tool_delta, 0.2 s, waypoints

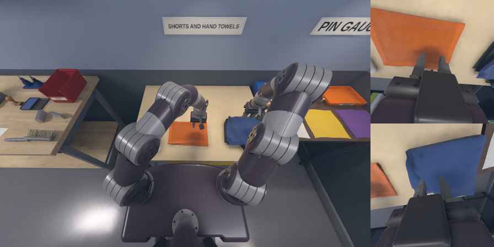R 385 627 440, 4 100 7, 100 -4 1, 34. L 79 702 421, 0 100 0, 100 0 -8, 35. Base. Head 0 58. Camera 1596, 0 85 53, 100 0 0

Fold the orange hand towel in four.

R500500500500500500500 L498514504502500499500 B500500500
